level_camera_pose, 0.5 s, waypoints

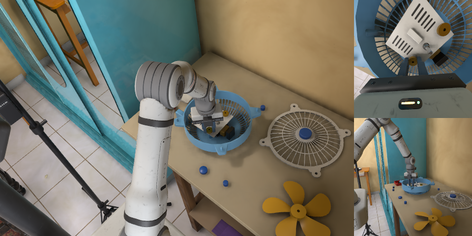R -41 1037 747, 0 100 1, 100 0 5, 22. Camera 1095, -12 78 61, 99 16 0
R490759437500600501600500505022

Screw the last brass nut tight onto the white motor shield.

R490759437500600501586501450000
